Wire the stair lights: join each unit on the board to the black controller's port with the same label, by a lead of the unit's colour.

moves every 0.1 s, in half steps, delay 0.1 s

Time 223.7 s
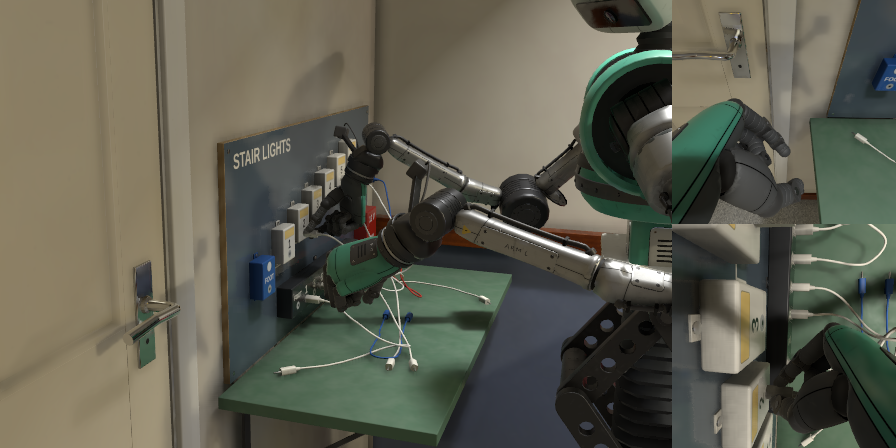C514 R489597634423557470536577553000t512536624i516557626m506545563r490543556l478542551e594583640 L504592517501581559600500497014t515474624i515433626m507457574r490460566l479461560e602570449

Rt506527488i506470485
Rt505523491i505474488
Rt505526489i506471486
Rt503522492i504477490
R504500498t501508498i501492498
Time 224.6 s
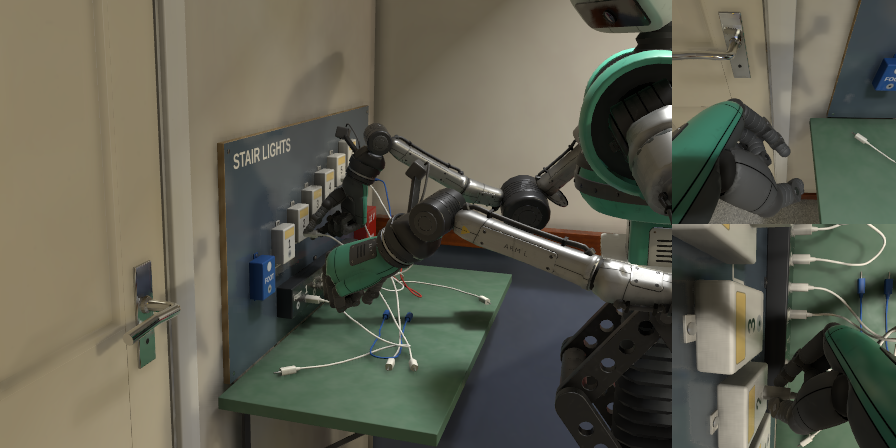C514 R491597634423556470536577553004t513533624i516559627m506545563r490543556l478542551e595584640 L504592517501581559600500497014t515474624i515433626m507457574r490460566l479461560e602570449

R537460508502494502500t500495500i499507499m500500502r500499501l500499501e518504524
R569450495503476508500t501491500i499510499m500500504r500497503l500500503e545516536
R592454479505454515500t502494501i499508500m500499504r500498506l500499504e572528543
R596474459506438517500i500503500m500497505e589530539
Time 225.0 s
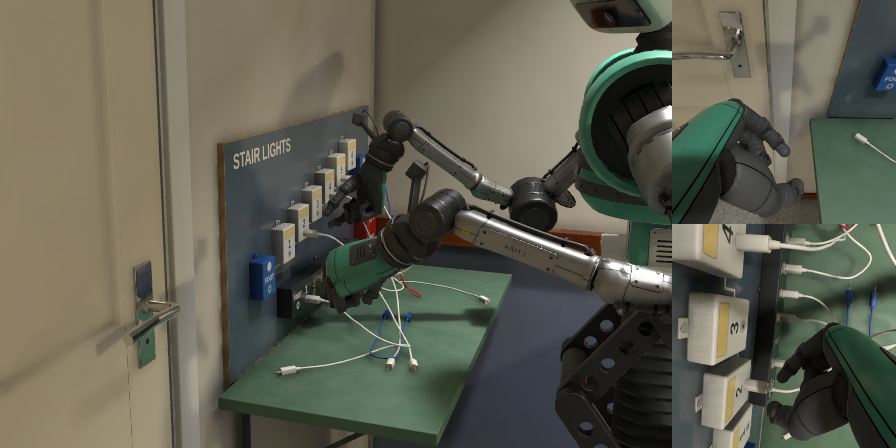C514 R504588632426553458522577559015t514526624i515567625m507544566r490540559l478541554e605587647 L504593517501581559600500497014t515474624i515433626m507457574r490460566l479461560e602570449

R588502444506428517500t501500500m500498505r500500503l501498505e589526533
R575536435509426513500m500500503r500500502l501498503e584518526
R565564430516426506500m500500502r500500502l501499503
R555584429522430500500m500500502r500500502
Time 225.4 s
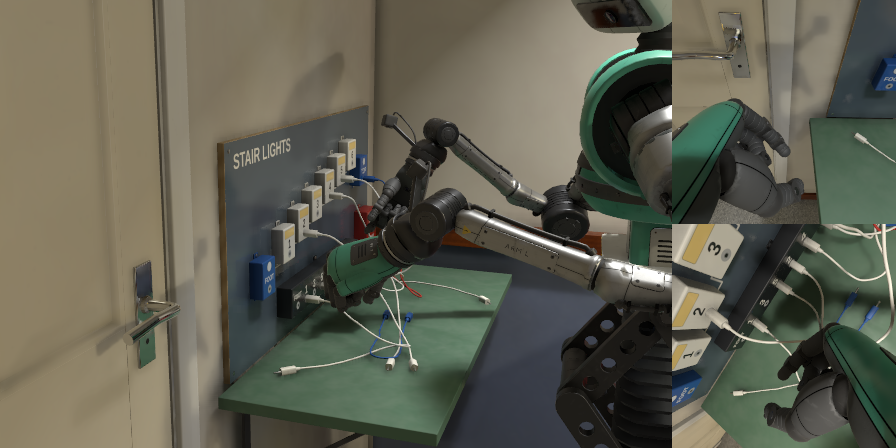C514 R521594618452552429481573566014t515526624i515568625m507543571r490540563l479539558e622591652 L505592517501581559600500497014t515474624i515433626m507457574r490460566l479461560e602570449

R547596432528434499500m500500502r500500502
R540596438534436503500r500500502l500500501
R536588443537438510500m500501502
R529572453536438518500
